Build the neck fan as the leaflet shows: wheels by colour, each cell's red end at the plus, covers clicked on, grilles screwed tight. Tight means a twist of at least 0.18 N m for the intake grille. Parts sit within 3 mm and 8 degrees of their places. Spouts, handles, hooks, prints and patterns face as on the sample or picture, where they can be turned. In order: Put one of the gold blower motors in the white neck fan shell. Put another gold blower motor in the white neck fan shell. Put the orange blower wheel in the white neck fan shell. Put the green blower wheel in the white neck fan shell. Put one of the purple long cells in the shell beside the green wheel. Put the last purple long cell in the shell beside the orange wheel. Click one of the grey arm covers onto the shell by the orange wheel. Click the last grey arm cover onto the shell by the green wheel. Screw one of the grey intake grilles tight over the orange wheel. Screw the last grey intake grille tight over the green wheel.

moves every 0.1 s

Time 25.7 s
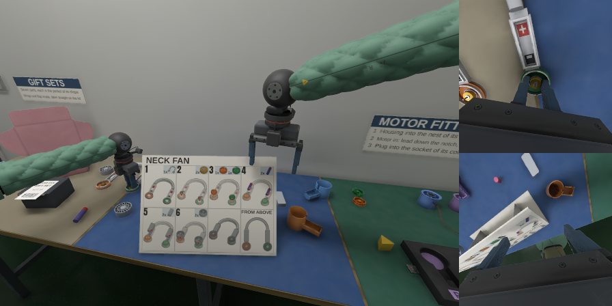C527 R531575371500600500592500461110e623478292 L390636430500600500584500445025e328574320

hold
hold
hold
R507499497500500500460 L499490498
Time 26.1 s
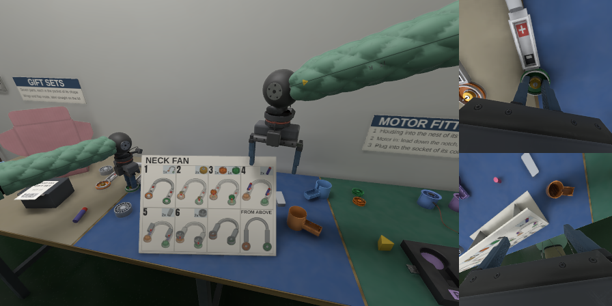C527 R531575371500600500592500461110e622478292 L390636430500600500584500445025e327574320

R517500495500500500460 L500481498
R529502493500500500460e516506493 L503470497
R539503491500500500471e521506488 L506462496500500500511
R548503491e528509483 L512454493
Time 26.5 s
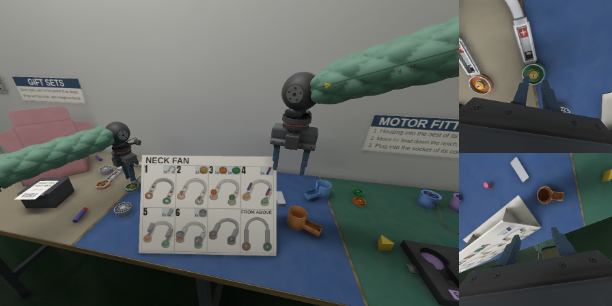C527 R544576368500600500592500461062e630479287 L392623429500600500584500445033e327572320

R552505492e531512482 L520452490
R554509496e531516484 L528453487
R552512501e527518488 L532460485
R551517506e524520492 L532468485
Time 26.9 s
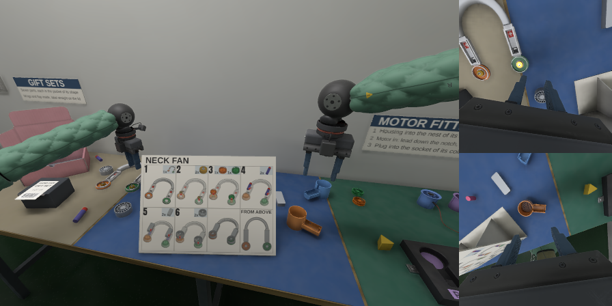C527 R566581368500600500592500461062e644484277 L403605425500600501584500445036e329575324

R548520511e519521498 L528475487
R545524517e516523504 L522482489e512511516
R541526521501500500500e511525510 L514488492e507501511
R537528525e507526515 L506493496e505500508
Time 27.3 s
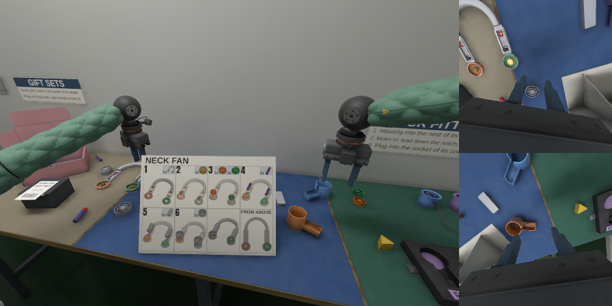C527 R585592376500600500592500461062e652493276 L411598421500600500584500445036e332577328

R535530528e503527520 L502497497500500500500
R533530529e500526522
R533529529 L500499499
R535528528
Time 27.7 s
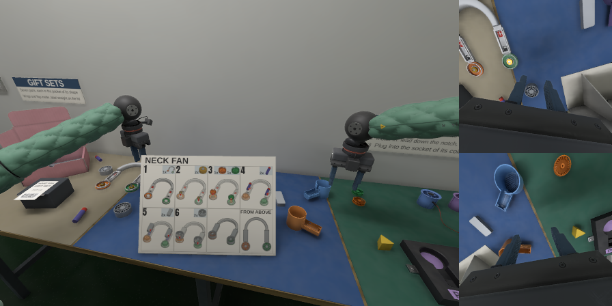C527 R600605388500600500592500461062e654503281 L412598421500600500584500445036e332577328

R537526527e506538518
R541524525e509543515
R544522523
R547518521
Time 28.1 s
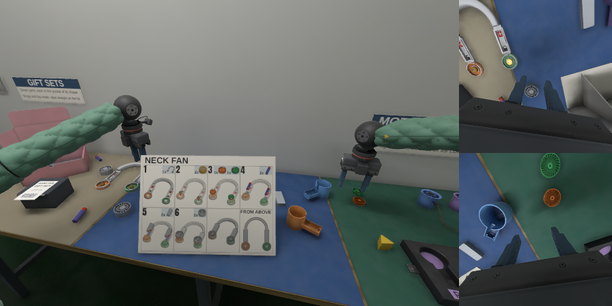C527 R617616399499600500592500461062e658518285 L411598421500600500584500445036e332577328

R545515517
R540518513
R531520509
R519519505
